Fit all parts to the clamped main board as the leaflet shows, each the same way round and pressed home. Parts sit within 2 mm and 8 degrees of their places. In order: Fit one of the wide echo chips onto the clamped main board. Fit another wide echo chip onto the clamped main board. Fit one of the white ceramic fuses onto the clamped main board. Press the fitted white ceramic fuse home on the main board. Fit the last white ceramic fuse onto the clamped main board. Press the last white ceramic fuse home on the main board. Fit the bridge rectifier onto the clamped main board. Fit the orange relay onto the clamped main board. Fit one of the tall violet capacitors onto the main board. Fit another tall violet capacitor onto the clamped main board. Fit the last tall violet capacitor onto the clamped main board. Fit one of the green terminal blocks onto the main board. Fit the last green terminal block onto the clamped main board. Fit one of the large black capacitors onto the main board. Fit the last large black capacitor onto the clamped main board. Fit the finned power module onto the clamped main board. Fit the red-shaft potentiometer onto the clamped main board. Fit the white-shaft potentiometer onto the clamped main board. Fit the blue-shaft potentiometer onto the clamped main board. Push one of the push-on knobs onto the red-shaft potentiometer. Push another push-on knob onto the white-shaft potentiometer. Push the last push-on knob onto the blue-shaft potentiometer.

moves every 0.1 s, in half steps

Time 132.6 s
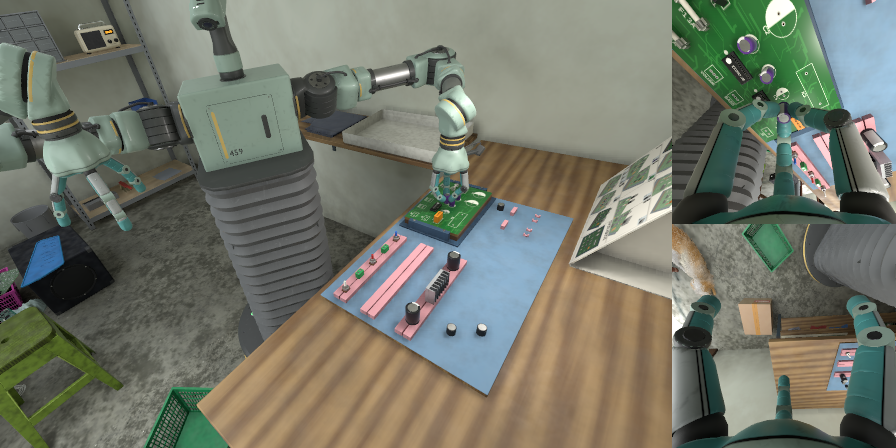C536 R384580384500600500596500527142t500418647i571541647m429541647e320548396 L564636450500600500575500434010t500514646i512493646m490494646e570566519

L504536510
L500526504
L499514502
hold
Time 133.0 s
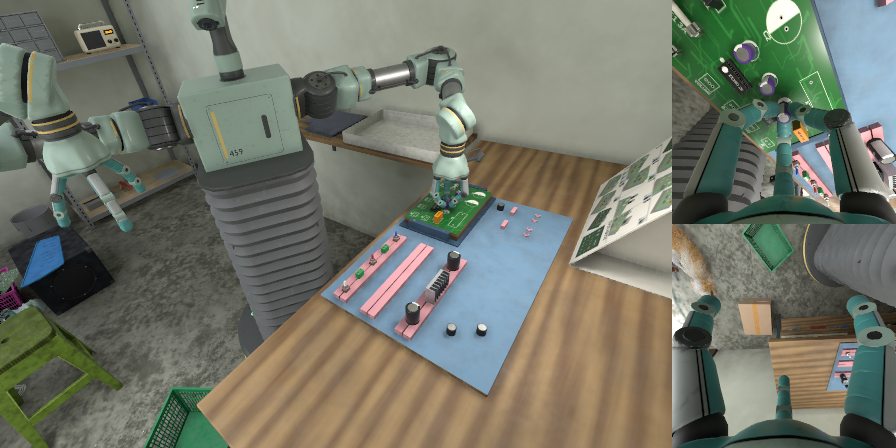C536 R384580384500600500596500527142t500418647i571541647m429541647e320548396 L565641451500600500575500434010t500514646i512493646m490494646e570566519

L497500501
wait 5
L497498501
L496498500
hold
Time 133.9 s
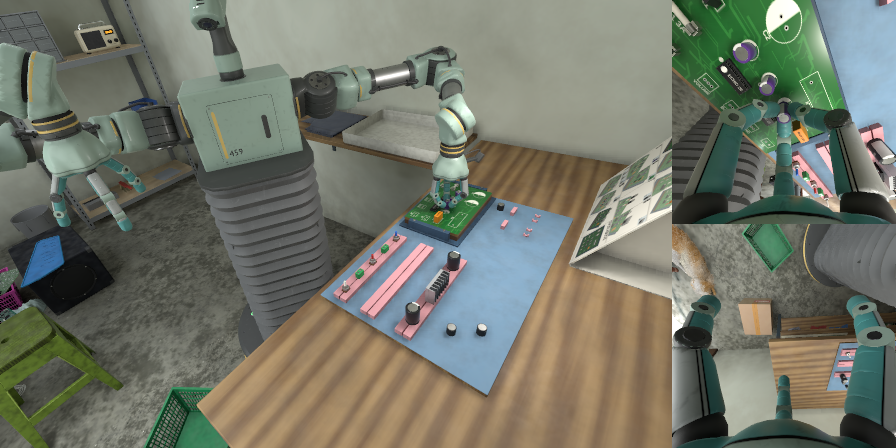C536 R384580384500600500596500527142t500418647i571541647m429541647e320548396 L564641450500600500575500434010t500514646i512493646m490494646e570566519

hold
hold
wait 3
L497500501496504498500
L497502501496508498500
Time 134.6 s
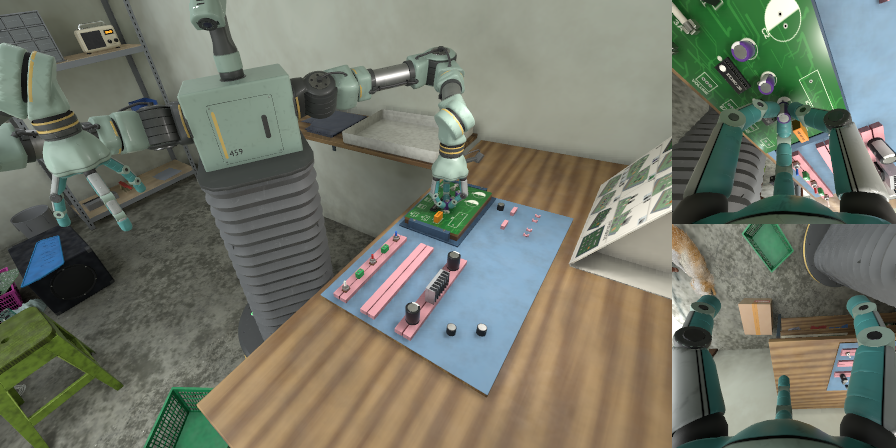C536 R384580384500600500596500527142t500418647i571541647m429541647e320548396 L564641450500600499575499434010t500514646i512493646m490494646e570566519

L497504501496508498500
L497504501
L497506501
L497508501
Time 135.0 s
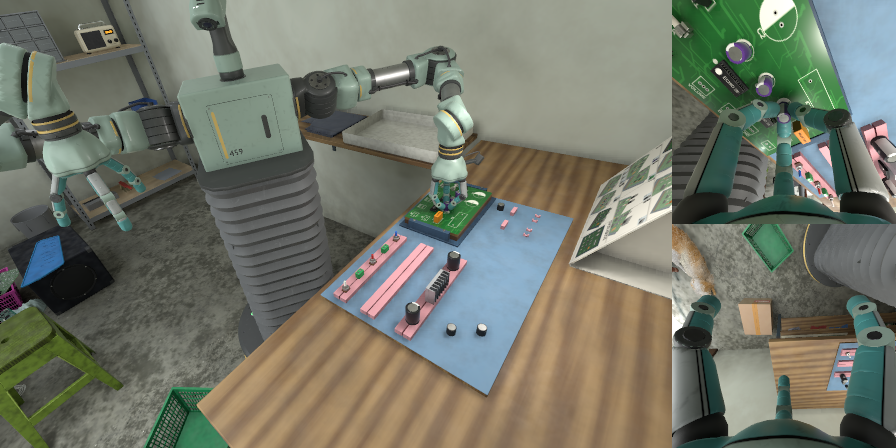C536 R384580384500600500596500527142t500418647i571541647m429541647e320548396 L564642450501600498573498431010t500514646i512493646m490494646e570566519

hold
hold
hold
hold
L499504502
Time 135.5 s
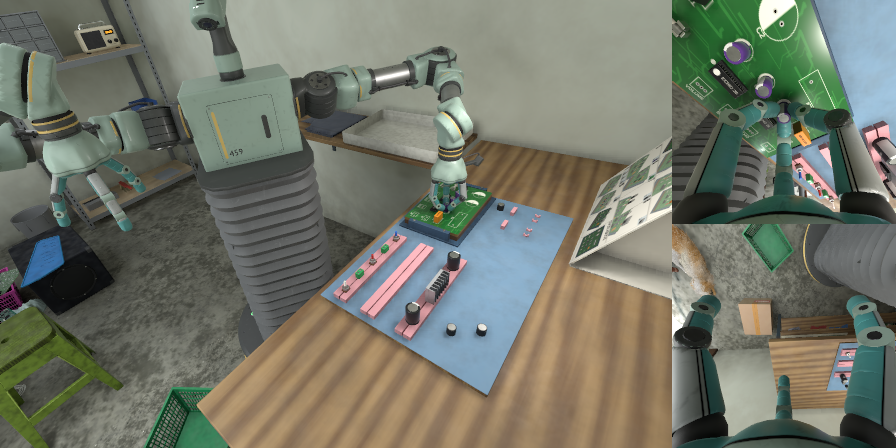C536 R384580384500600500596500527142t500418647i571541647m429541647e320548396 L564643450501600498573498431010t500514646i512493646m490494646e570566519

L499510502
L499514502m512508493
L499516502t500488494i486509491m514509492
L499516502t500486492i484510489m515510490
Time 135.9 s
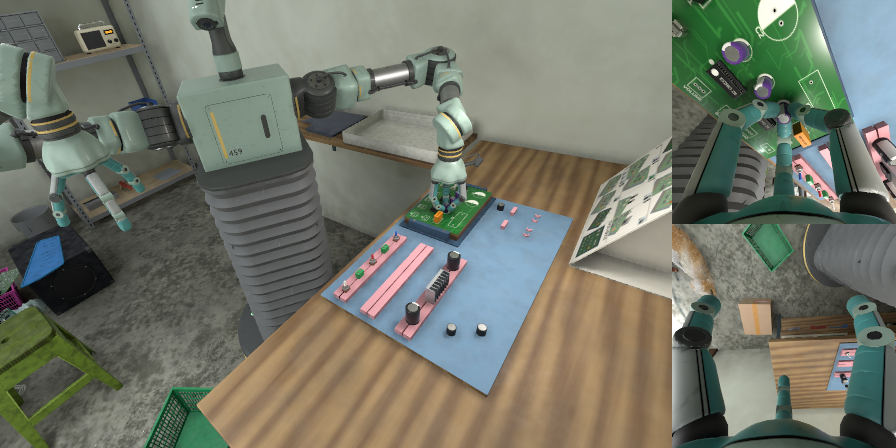C536 R383580384500600500596500527142t500418647i571541647m429541647e320548396 L564644450501600498573498431010t500513646i512493645m490494646e570566519

L499516502t500485492i482511489m517511489
hold
Li482510489m519511487
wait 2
L499508502t500493497i490505496m510506495
L499502502t500501500i499500500m500500501
L499498502t500502500i501499500m499499500
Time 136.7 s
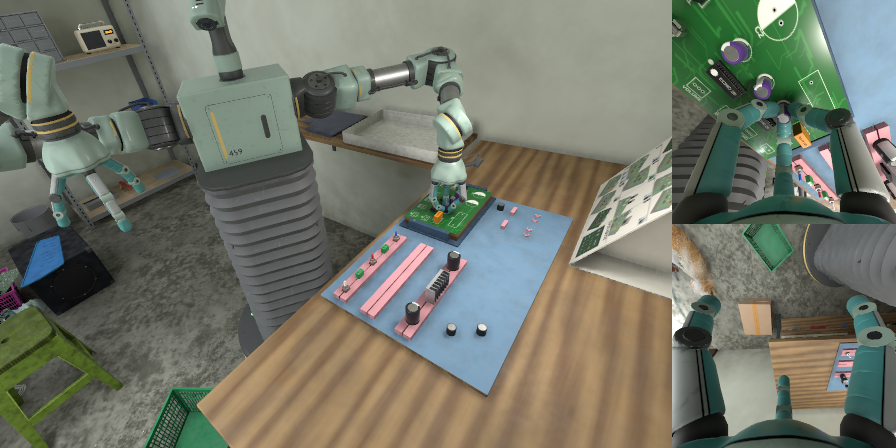C536 R384580384500600500596500527142t500418647i571541647m429541647e320548396 L564644450501600498573498431012t500515646i513493646m489494646e570566519

L499496502t500502500i502499500m498499500
L499494502t500503500i503499500m497499500
L499492502m498499500
L498484504t500501500
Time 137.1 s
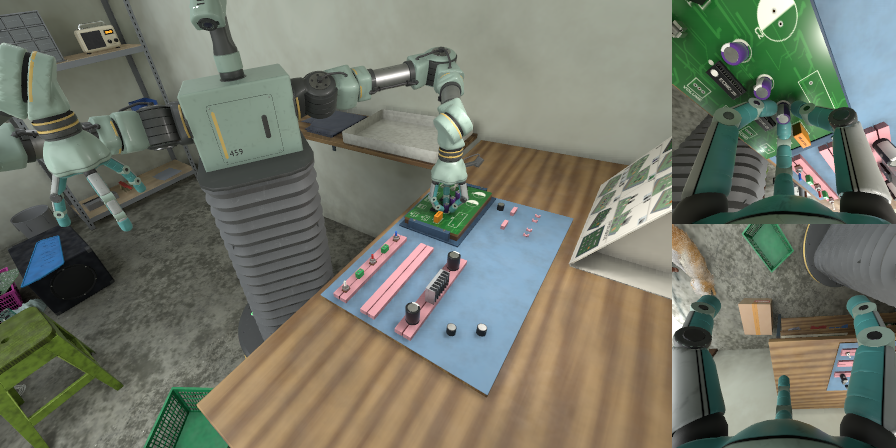C536 R384580384500600500596500527142t500418647i571541647m429541647e320548396 L564644450501600498573498431018t500518646i516491646m487492646e570566519

L496474500500498500500t500501500m496498500
L487462495500490500500t500502500i501499500m496498500
L473454482500476500500t500502501i501499501
L445460465500452500500t500502501
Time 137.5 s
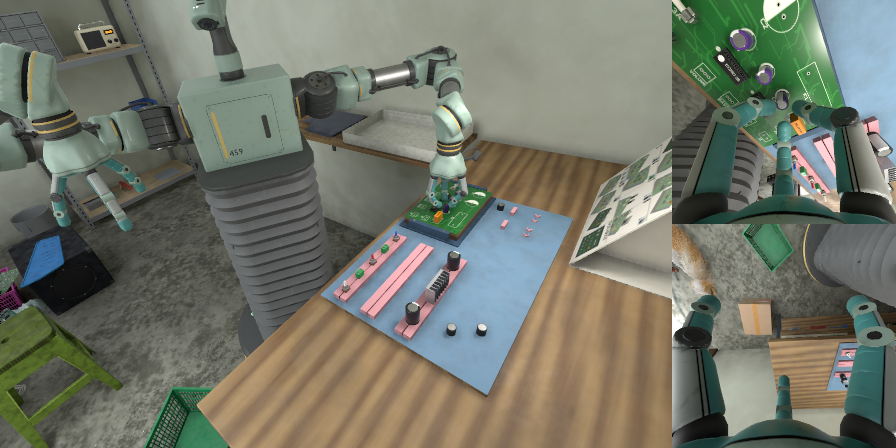C536 R384580384500600500596500527142t500418647i571541647m429541647e320548396 L562638448501600498578498437023t500520646i517491646m483491646e570566519

L422472449500430500500
L405484437500414500500m499499500
L396490432500406500500
L393494428501402503500e510554375
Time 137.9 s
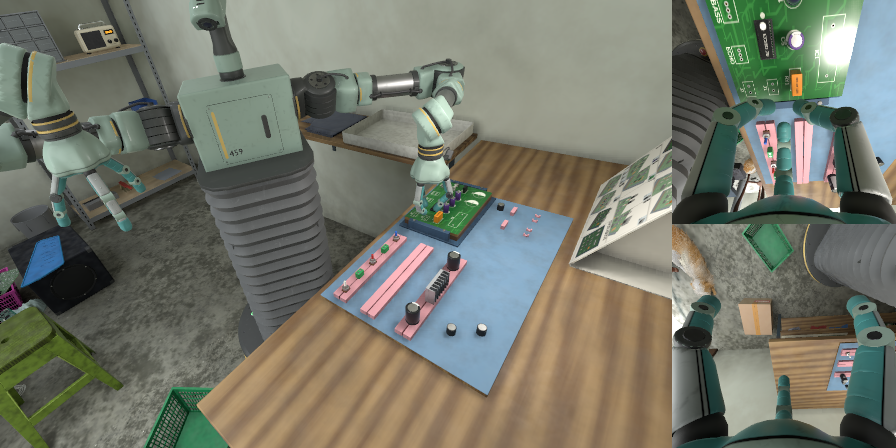C536 R384580384500600500596500527142t500418647i571541647m429541647e320548396 L547635438501600499598498480025t500520647i517490647m482490646e573573506

L391496429501400503500e502556367
L392498430499400502500e493552363
L392498430500400500500e484556360
L398500432500406500500
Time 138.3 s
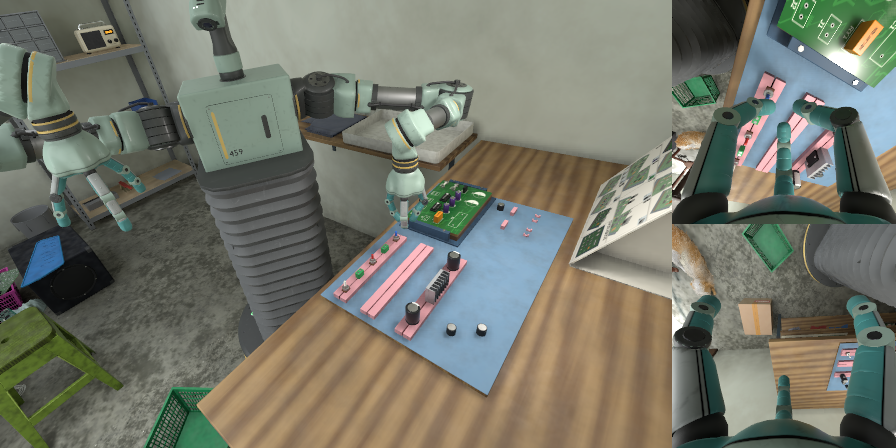C536 R384580384500600500596500527142t500418647i571541647m429541647e320548396 L529636426501600500594499535025t500520647i517490647m482490646e572581485

L403502437499412502500
L414508446499422502500
L428516455499434502500
L453528472499456502500
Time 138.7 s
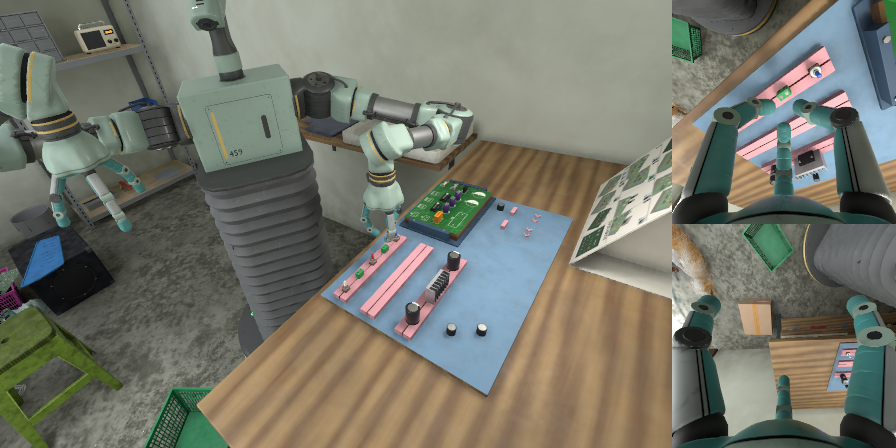C536 R384580384500600500596500527142t500418647i571541647m429541647e320548396 L515637417500600500571500571025t500520647i517490647m482490646e567590466

L476538486500476500500
L493536497
L497526501
L501514503
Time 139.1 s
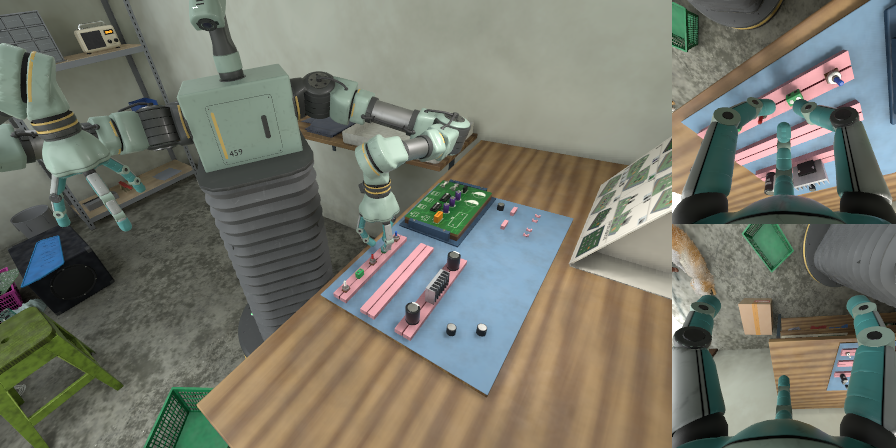C536 R384580384500600500596500527142t500418647i571541647m429541647e320548396 L513643416500600500566500575025t500520647i517490647m482490646e564595463

L499508502
hold
L499500502
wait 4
L501498503
hold
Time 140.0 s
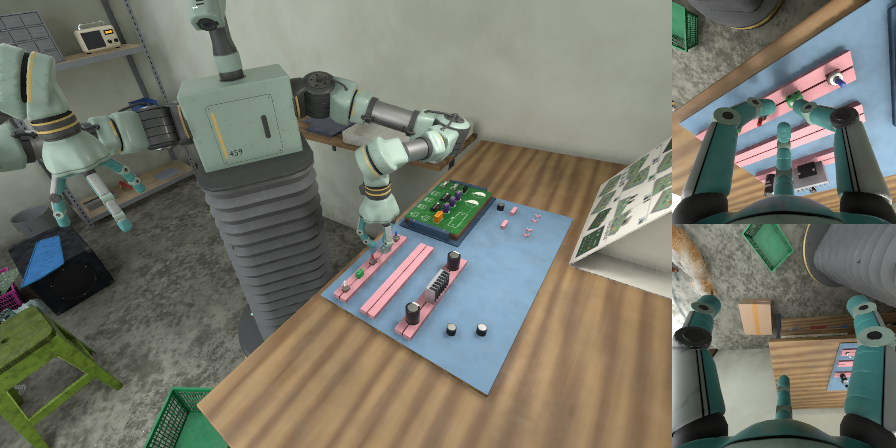C536 R384580384500600500596500527142t500418647i571541647m429541647e320548396 L514644416500600500566500575025t500520647i517490647m482490646e564595463

hold
L501498503t500507500i495502501m504503501
hold
Lt500508500i496502501m504503501
Lt500509500i495503500m505502500
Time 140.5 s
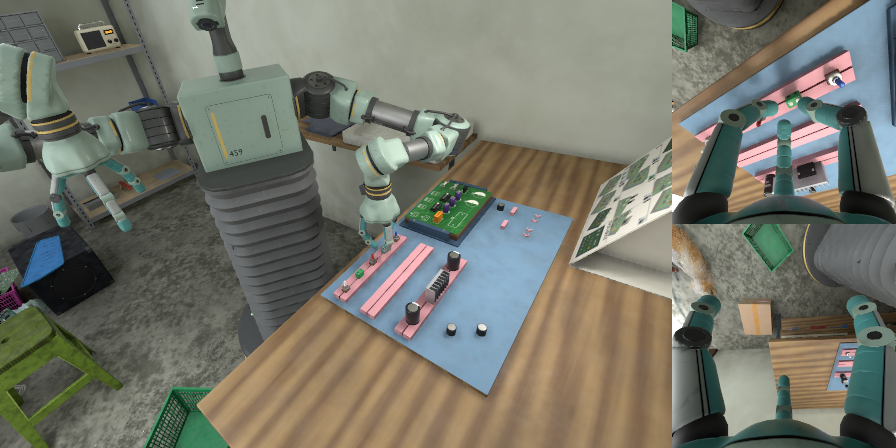C536 R384580384500600500596500527142t500418647i571541647m429541647e320548396 L514644416500600500566500575024t500528647i513492648m486492647e564595464

Lt500510500i495503499m505502500
Li494503499m505503500
Lm505503499
hold
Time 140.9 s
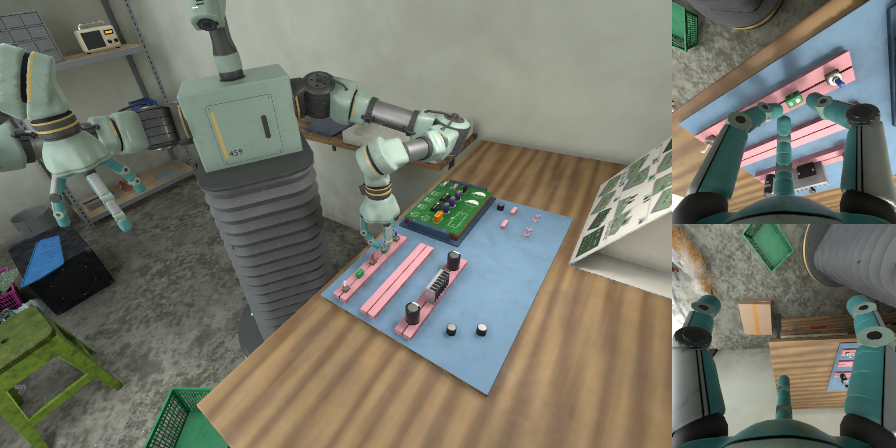C536 R384580384500600500596500527142t500418647i571541647m429541647e320548396 L514644416500600500566500575022t500537647i508495647m491495647e564595464

hold
L499504502
L499510502
L499518502
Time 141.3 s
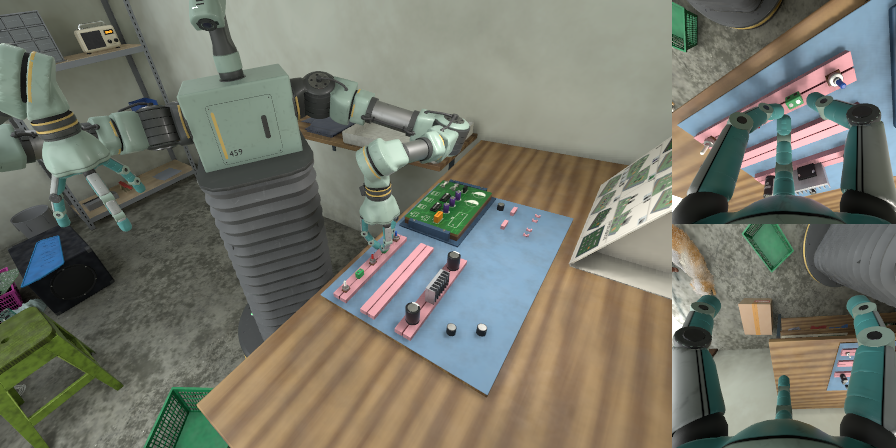C536 R384580384500600500596500527142t500418647i571541647m429541647e320548396 L514645416500600500566500575021t500537647i507495647m492496647e564596464

L499522502
L501522503
L501516503
hold
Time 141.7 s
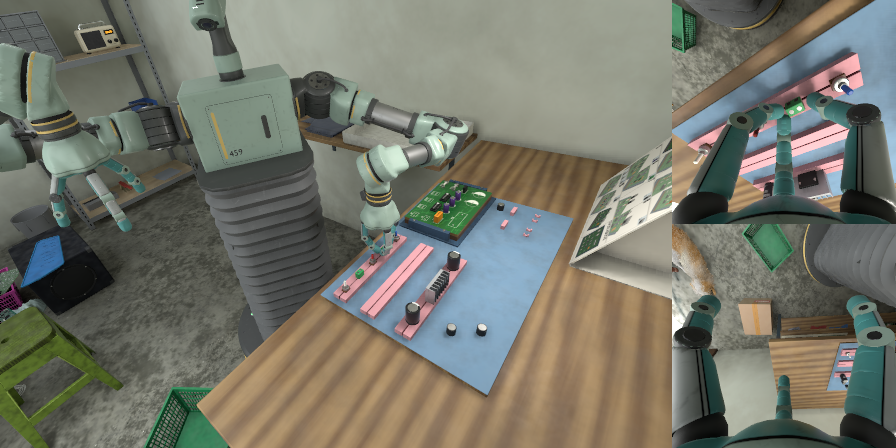C536 R384580384500600500596500527142t500418647i571541647m429541647e320548396 L514649416500600500566500575021t500537647i507495647m492496647e564598465

hold
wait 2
L499498502t500495500i496503500m504502500
hold
Lt500495500i497502499
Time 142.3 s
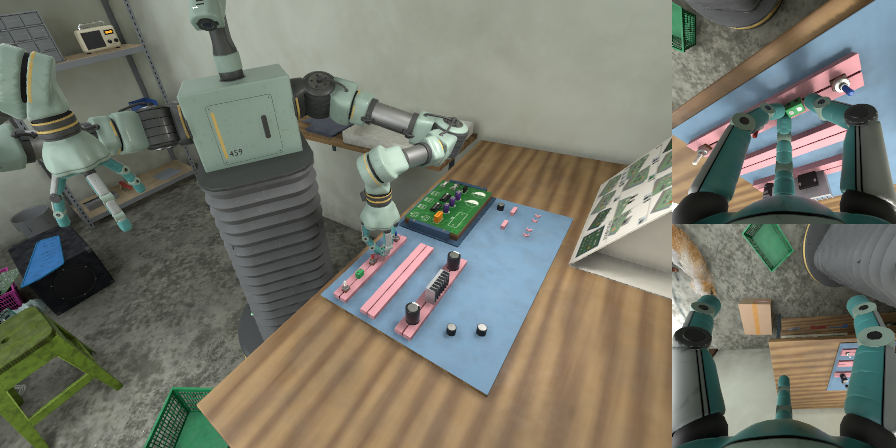C536 R384580384500600500596500527142t500418647i571541647m429541647e320548396 L514649416500600500566500575017t500534647i506497648m493497648e564598465

Lt500495500
Lt500499500i495502498m504502498
Lt500491497i484508491m515508491
Lt500482493i474514481m525514481
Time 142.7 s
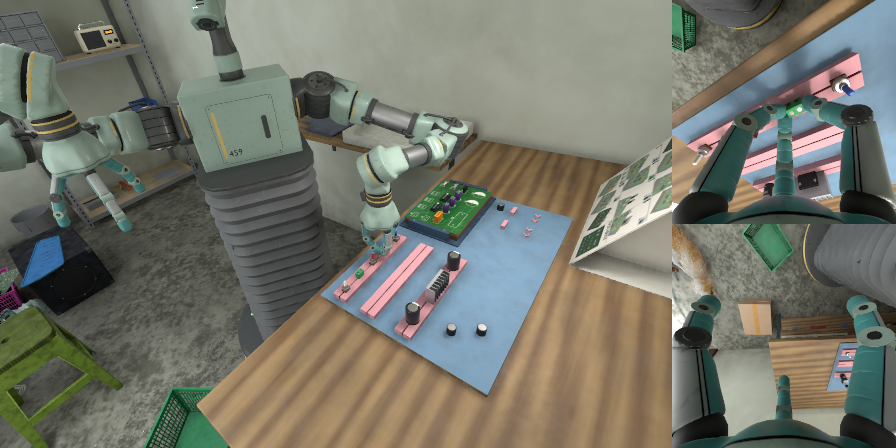C536 R384580384500600500596500527142t500418647i571541647m429541647e320548396 L514649416500600500566500575013t500531647i505498648m494498648e564598465

Lt500476489i469517473m531517473
L499492502
L499482502t500477490
L503464503
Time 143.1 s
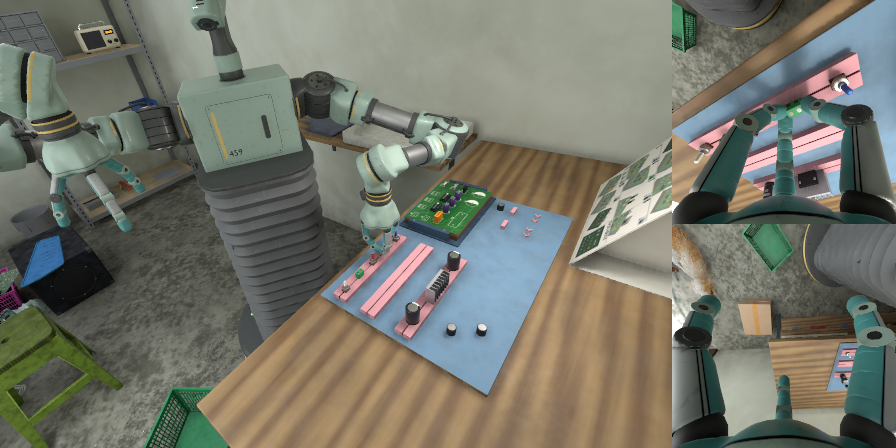C536 R384580384500600500596500527142t500418647i571541647m429541647e320548396 L514648416500600500566500575011t500530646i504498647m494499647e564598464

L508442507
L527430524
L553426545
L582440568
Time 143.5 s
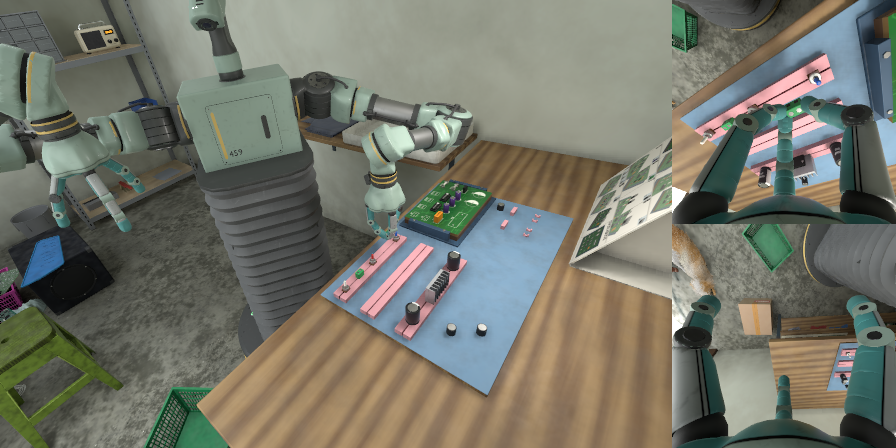C536 R384580384500600500596500527142t500418647i571541647m429541647e320548396 L519637420500600500566500575011t500530646i504498647m494499647e567591468

L602460585
L609478592
L607492591
L597502581
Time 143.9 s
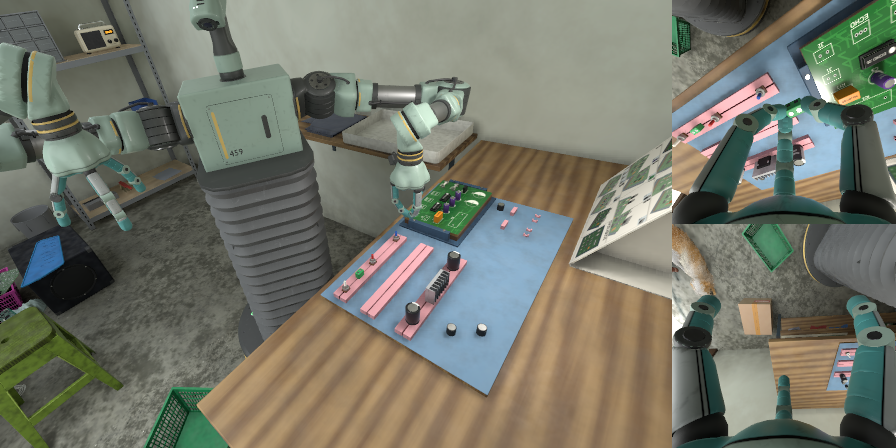C536 R384580384500600500596500527142t500418647i571541647m429541647e320548396 L537634435500600500566500575011t500530646i504498647m494499647e573581491

L582510568
L559522550
L535534531
L514538514
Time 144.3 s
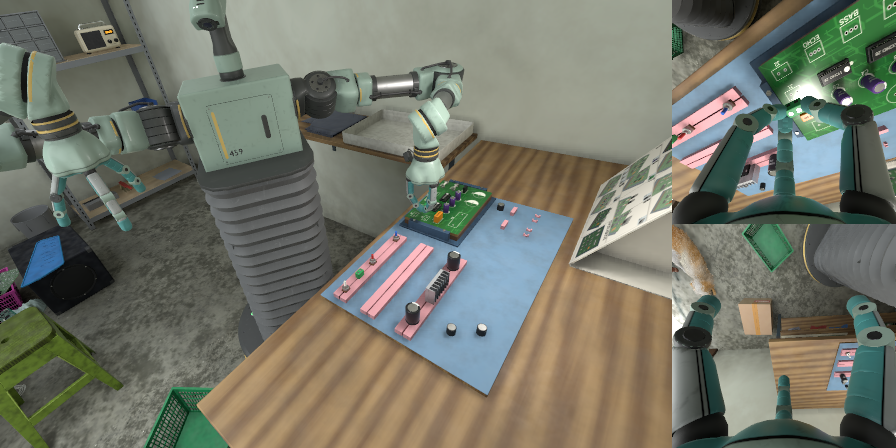C536 R384580384500600500596500527142t500418647i571541647m429541647e320548396 L546638442500600500566500575011t500529646i504498647m494499647e572574507

L504532506
L499520502
hold
hold
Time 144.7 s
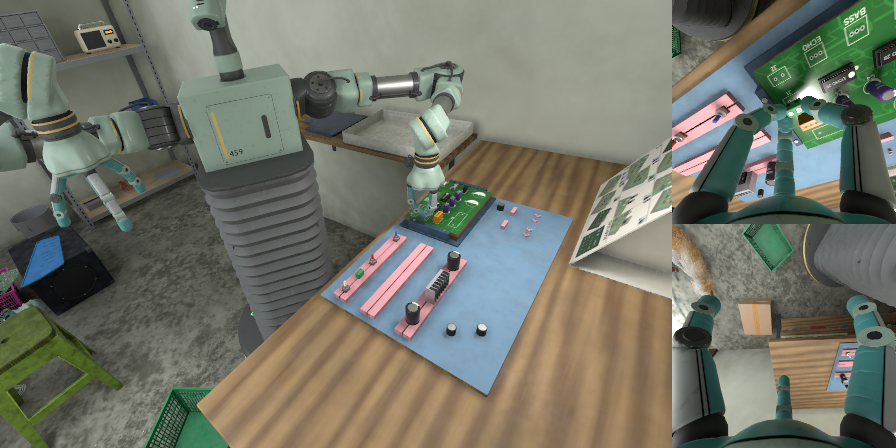C536 R384580384500600500596500527142t500418647i571541647m429541647e320548396 L547642442500600500566500575011t500529646i504498647m494499647e572574507

L499500502
hold
hold
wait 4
L497500503497500501500
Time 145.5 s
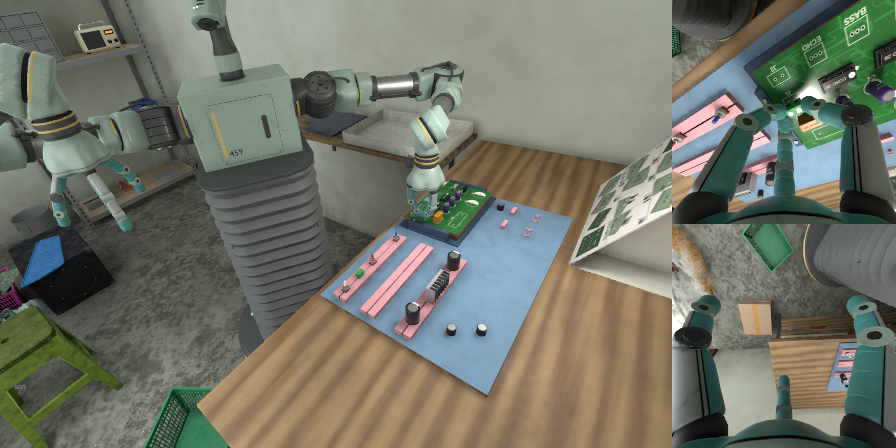C536 R384580384500600500596500527142t500418647i571541647m429541647e320548396 L547642442500600500566500575011t500529646i504498647m494499647e572574507

L497504503495500502500
L497504503495500502500
L497506503
L499506502497502501500
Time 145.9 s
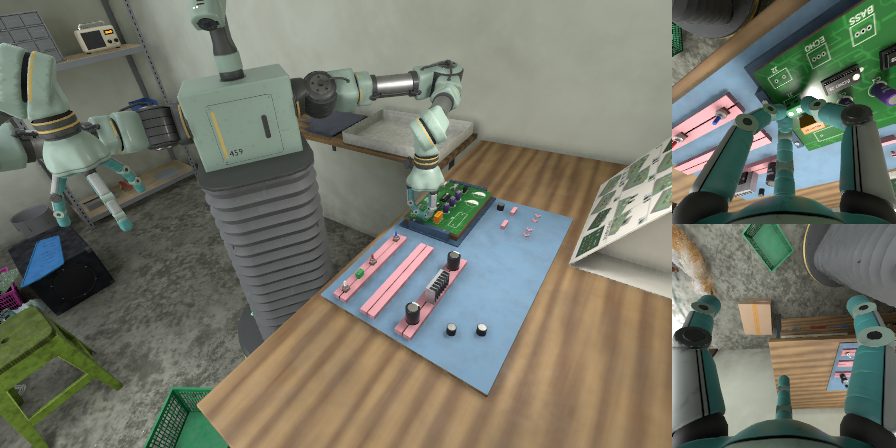C536 R384580384500600500596500527142t500418647i571541647m429541647e320548396 L546643442499600498566502575011t500529646i504498647m494499647e572573509

L499508502
hold
L499502502
hold
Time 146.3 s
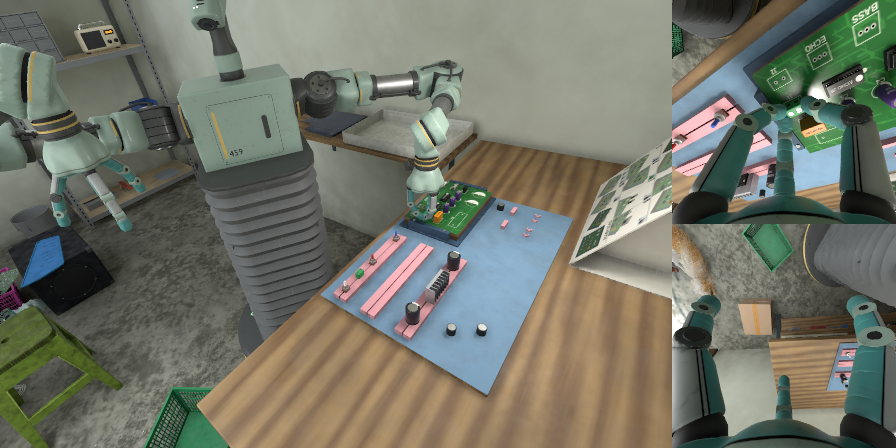C536 R384580384500600500596500527142t500418647i571541647m429541647e320548396 L546644442499600497566503575011t500529646i504498647m494499647e572573509

hold
L499504502
L499510502
L499514502
L499518502
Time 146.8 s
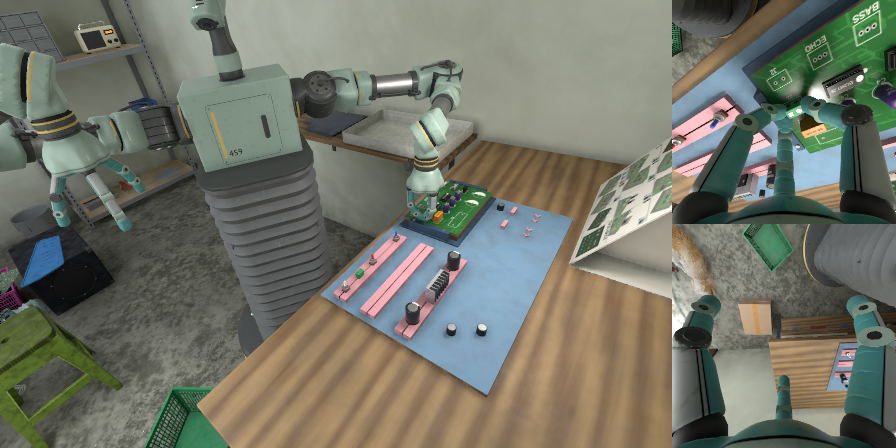C536 R383580384500600500596500527142t500418647i571541647m429541647e320548396 L546645442499600497566503575010t500529645i504498647m495499647e572574509

L499518502
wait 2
L499510502t500483494i476513482m524513482
L499504502t500494498i491505495m509505495
L499500502t500501500i501500500m499500500
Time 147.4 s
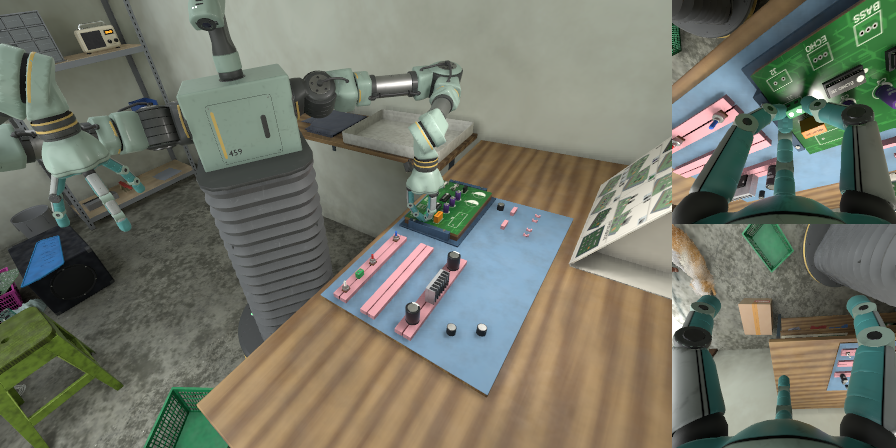C536 R383580384500600500596500527142t500418647i571541647m429541647e320548396 L546645442500600497566502575011t500530645i505498647m494499647e572574508

L499498502t500502500i502499500m498499500
Lt500502500i502499499m498499499
L498494504t500503500i503498499m497498499
L498486504t500513501i518489499m485490500
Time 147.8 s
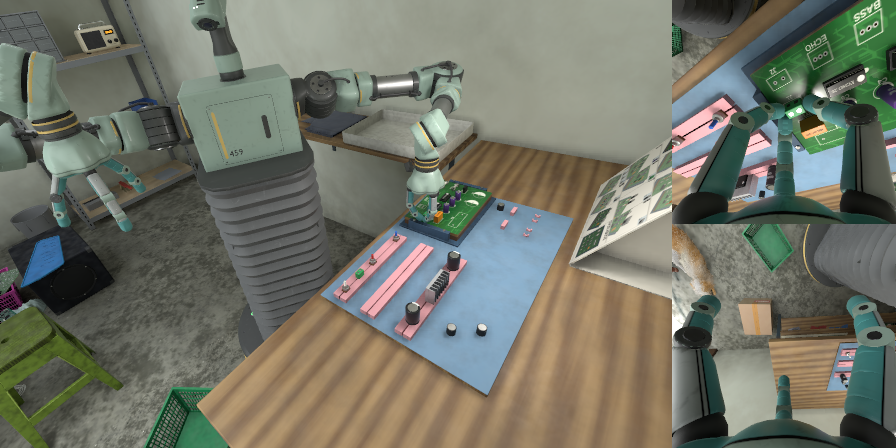C536 R384580384500600500596500527142t500418647i571541647m429541647e320548396 L546645442499600497566503575018t500533646i507497647m491497647e572574509

L496476500t500514501i528484498m478486500
L487462490t500509501i520488500m482488500
L471452475t500501500i510494500
L444454451t500496500i501499501
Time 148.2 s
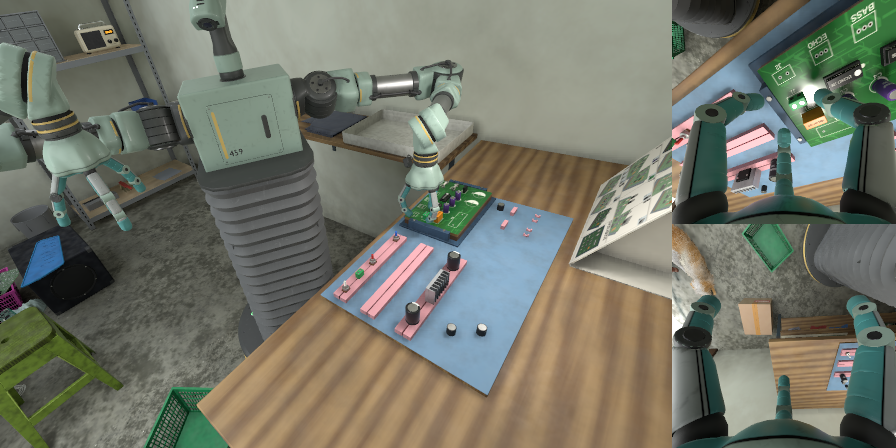C536 R384580384500600500596500527142t500418647i571541647m429541647e320548396 L545640441499600497566503575060t500546647i530483646m472484647e572574507

L421464429t500494500
L403478411503498499500t500493500e494570344
L393486402t500493500e480566326
L388492398t500495500
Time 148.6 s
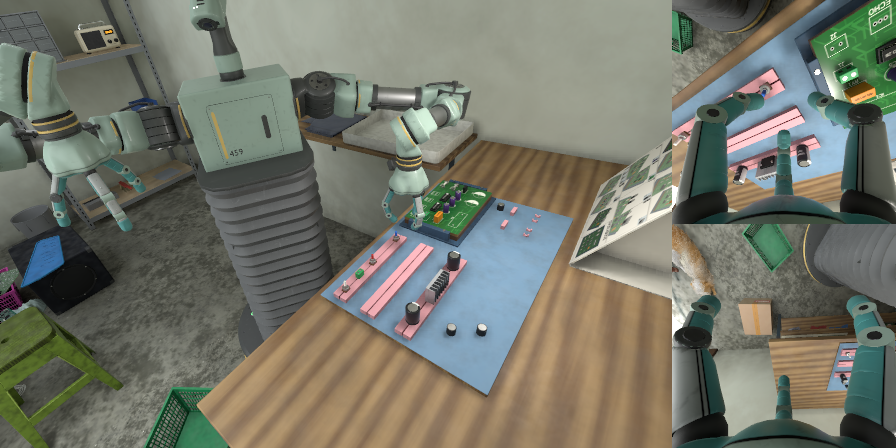C536 R384580384500600500596500527142t500418647i571541647m429541647e320548396 L531636428499600498566502575055t500538647i530483647m470483647e572585486

L388494398t500497500
L387496400501500498500
L389496401
L396500406
